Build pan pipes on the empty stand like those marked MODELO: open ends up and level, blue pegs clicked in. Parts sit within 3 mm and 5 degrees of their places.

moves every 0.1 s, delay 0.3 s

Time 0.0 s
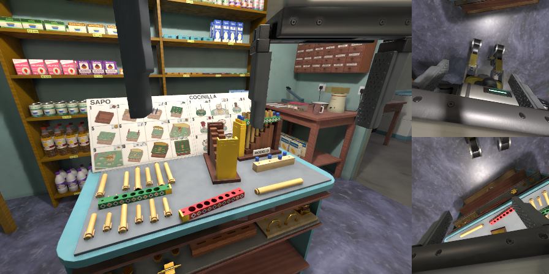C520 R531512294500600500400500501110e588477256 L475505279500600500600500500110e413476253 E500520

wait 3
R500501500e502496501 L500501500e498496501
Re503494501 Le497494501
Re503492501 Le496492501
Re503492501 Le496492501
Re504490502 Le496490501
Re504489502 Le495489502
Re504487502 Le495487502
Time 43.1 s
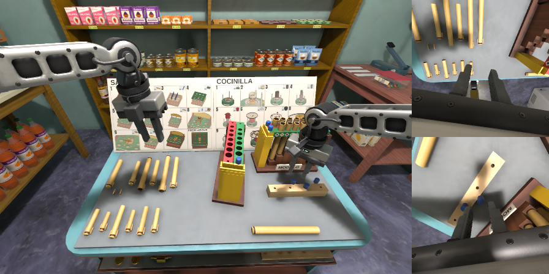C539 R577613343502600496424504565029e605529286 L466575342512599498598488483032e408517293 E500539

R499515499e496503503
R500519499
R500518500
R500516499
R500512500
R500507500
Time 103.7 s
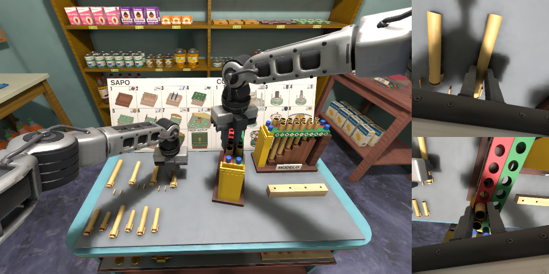C539 R519585346499600500594500533027e569505299 L472632356500600500600500503016e435551300 E500539

L501478500501501500500
R500497500 L502479499503502499500
R500489500 L506478497507505498500e480481499
R500483499 L511476493511508498500e477479498
R500484499498501501500 L517473488514510498500
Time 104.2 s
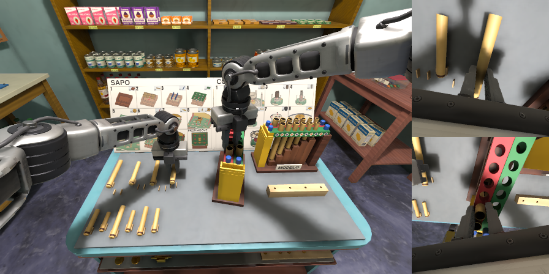C538 R519585346499600500594500533021e569506299 L472624356500600501600500502016e432547301 E500539

R499488499495503503500 L521473484515511497500
R499488498490506506500 L524474481515511497500
R499487496487507507507 L526475480515512497500
R501486495486508508500 L527475480515512497500
R501486495485508508500 L527475480515512497500
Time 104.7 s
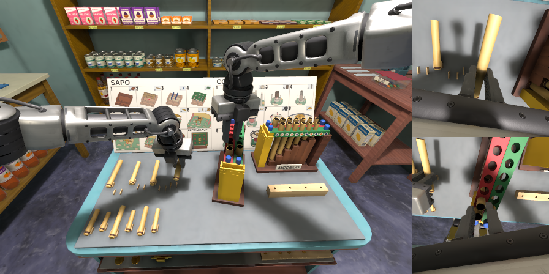C538 R519578345496600495595505530021e570504298 L480610350506597524599497485016e420536299 E500539

R502486495485508508500 L526474480515511498500
R501486494485508509500 L526474480515511498500
R502485495485508509500 L527474479515511497500
R503485495485508508500 L527474480516512497500
R503485495485508508500 L526474480515512497500
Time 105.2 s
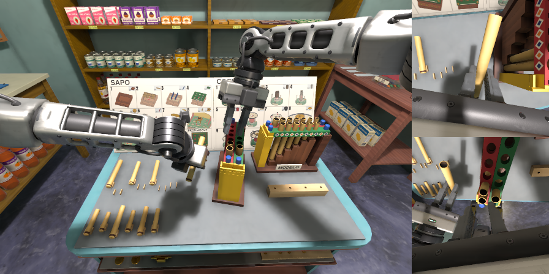C539 R519570343479593471596525511028e571509299 L494596340519586548593500464016e416530298 E500539

R503487495486507507500 L524476481514510497500
R502490496489506506500 L519481486511507498500
R501493498493504504500 L512488491507505499500
L505495496
L502499499501501500500
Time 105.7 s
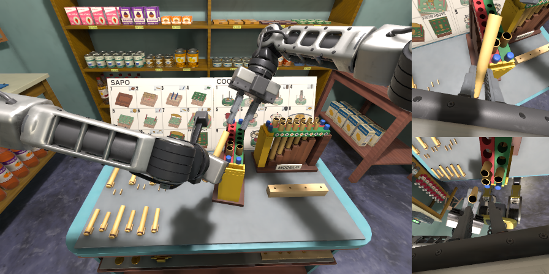C538 R521562340460578452591540489028e572514301 L508583329534568564584508446016e419528299 E500539

hold
hold
R496506495
R492512491e505498499
R491514490500499500500
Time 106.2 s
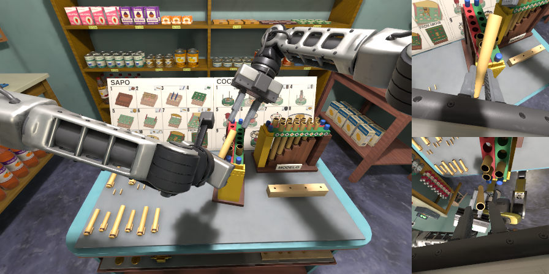C539 R521561340457575450590541485028e572516301 L510581327537565566582510444016e421527300 E500539

R492512490
R495508494
R499503498499500499500
hold
R500500500500500500496
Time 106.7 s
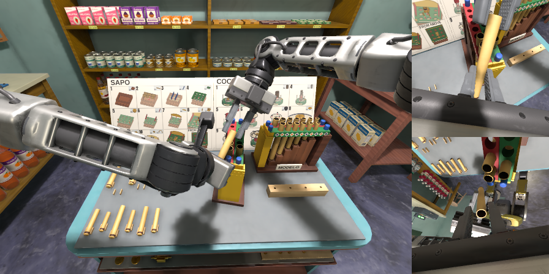C539 R517567335458575449590541486028e575515300 L510581327537565566582510444016e421527300 E500539

hold
R500500500500500500496
R500500500
R500500500500500500496
hold
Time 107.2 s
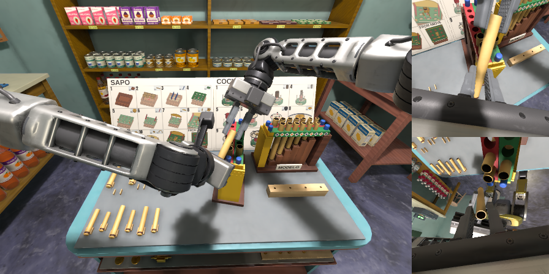C538 R517567335458575449590541486020e574516300 L510581327537565566582510444016e421527300 E500539

R500500500500500500496
hold
R500500500500500500496 L500500500500500500510
R500500500500500500505 L500500500500500500509
R500499500 L499499499
R501495501502502498500 L496494494
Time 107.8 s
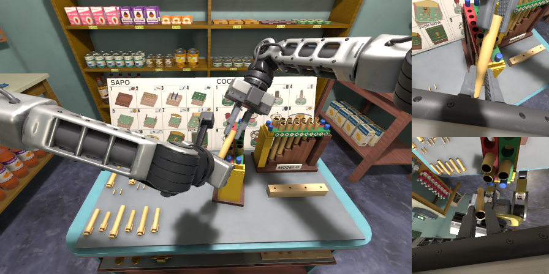C539 R517567335458575449590541486017e574516300 L510581327537565566582510444022e421527300 E500539

R502490503504504495500 L493489489
R503482505506507492500 L487490489498498500500
R504476506507510489500 L479496493496496500503
R505473507508511488500 L466506502494493501500
R505473507509511488500 L455515509492491501500
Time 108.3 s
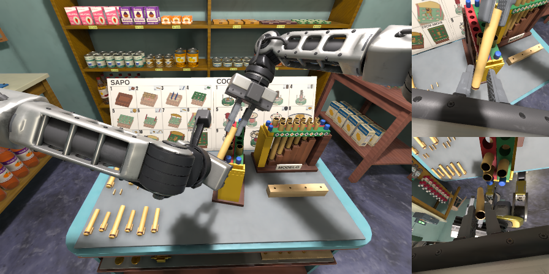C538 R518564336460579454592537483017e575513300 L508578324537566566582510444025e419526299 E500539

R506474508509511487500 L450522514492490501500
R506474507508511487500 L450524517492490501500
R506475508508511487500 L450525518492490501500
R507476508509511487500 L451525517493491501500
R508478509509511488500e488476488 L451525517493491501500
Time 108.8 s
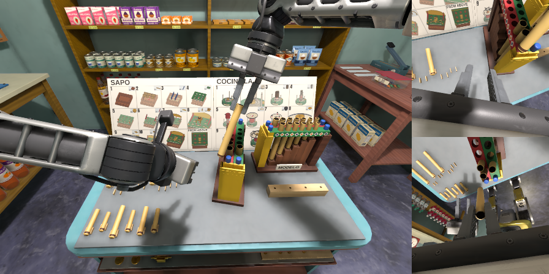C538 R521550340473593475593519468017e576498294 L487584328526574562590505456028e404526291 E500539

R509483509509510488500e488481490 L451524518493491501500
R509495510507509489500e493493496 L451525518492491501500
R508510509506508491500e499502501 L451525518492490501500
R506527507504505494500 L452525518492490501500
R505538504502503497500 L452525517493491501500e495500494
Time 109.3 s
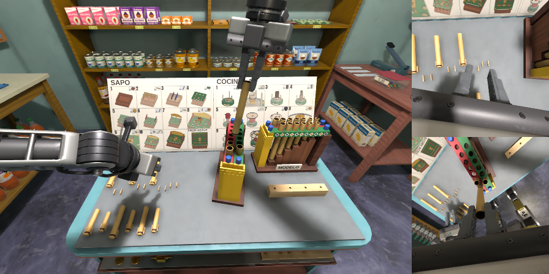C538 R525539345492600494587504452017e571486289 L460598337515583554596501472028e390529280 E500539

R502534502501502499500 L451524517493491501500
R500523501 L452523517493491501500
R500511500 L453524516492491501500
L455523516493491501500
L465518513495493500500
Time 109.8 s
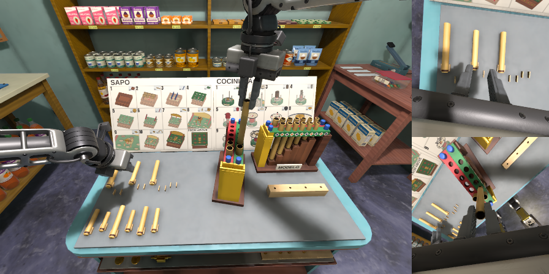C539 R527553347500600500584500445017e571489290 L433611347505590543599499490028e386530275 E500539

L476511508497495500500
L488505504
hold
hold
hold
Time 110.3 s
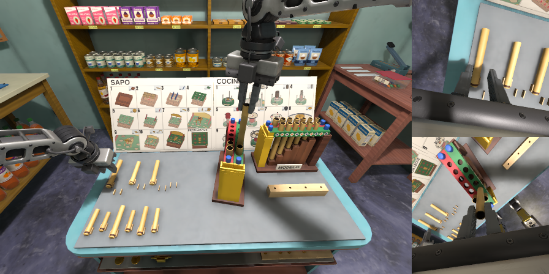C539 R527555347500600500584500445017e572490291 L415621353500594535600500502028e388534277 E500539

hold
R500501499 L500507502
R499503499 L500514504
R500505500 L500518504
R500506500e502505503 L500517504
Re503504502 L500515504
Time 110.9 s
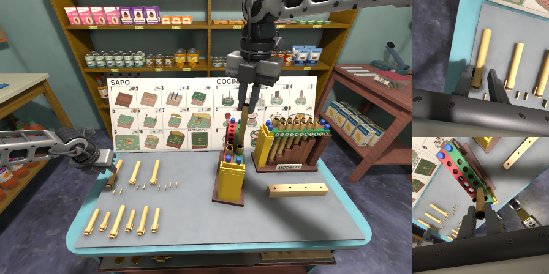C538 R527555347500600500584500445017e572490291 L414623354499594535600500502028e389535277 E500539

L500512503500500500496
R500500500 L500507501
L500503500500500501496
hold
L500500501500500500496
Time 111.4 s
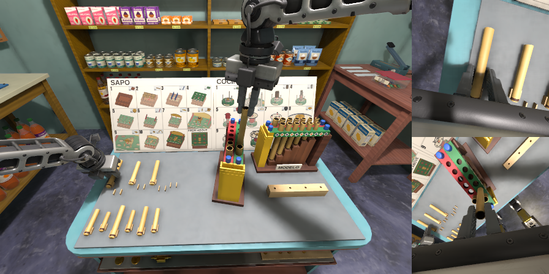C539 R527557347500600500584500445017e573492292 L415631356500594535600500502024e392540281 E500539

hold
L500500500500500500496
R500501500 L500498499
R500510500 L500491499500500500496
R500522500 L500482500500500500505
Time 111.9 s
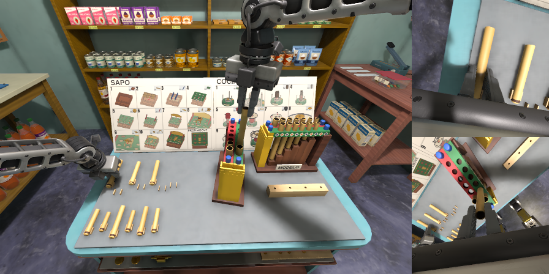C538 R527557347500600500584500445017e573492292 L414631356499594535600500502016e393540281 E500539

R500536500 L502476500501501499500
R501546500e505524511 L506474499502503498500
R500546500e506527511 L519474496505507496500
R500540500 L534474492508511494500
R500528499 L544475489510513492500
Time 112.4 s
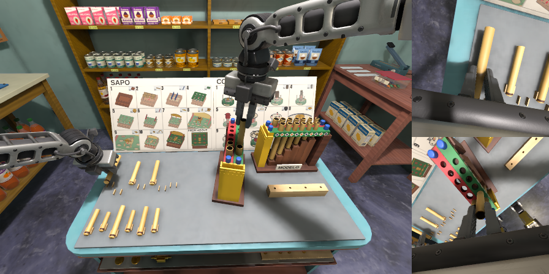C538 R527569347500600500584500445017e573495294 L415623356500593536600499501016e390537279 E500539

R500517499500500499510 L549477487510514492500e493494491
R500507500500500499504 L551478487510514492500
L551480486509513492500
L551480485509513492500
L552480485510514492500
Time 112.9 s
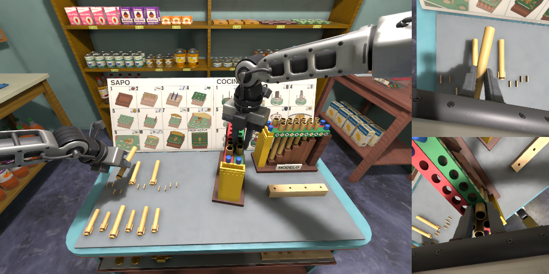C538 R527585347500600500584500445024e574505298 L436610351520585548597489478016e385533273 E500539

L552480485510514493500
R500499500 L552479485510513493500
R500492500 L551479485509513492500
R500484500500500501500 L551479485509514492500e508507510
R499483500499500502500 L551479485510514492500e510507512
